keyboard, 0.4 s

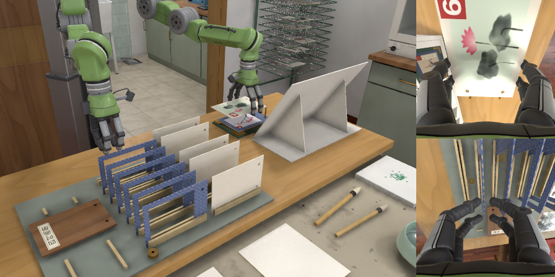R -257 493 835, 8 99 -11, 60 -14 -79, 14, tips 18 -15 147, 18 15 146, -18 15 147, -18 -14 146. L 153 563 1283, 0 100 0, -61 0 80, 119, tips 18 68 147, 18 -67 148, -18 -67 147, -18 67 147. Base. Camera 651, 1 49 87, 100 -2 0

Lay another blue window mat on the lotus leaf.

R> d2 f15 w3 L> d16 f1 w12 x15
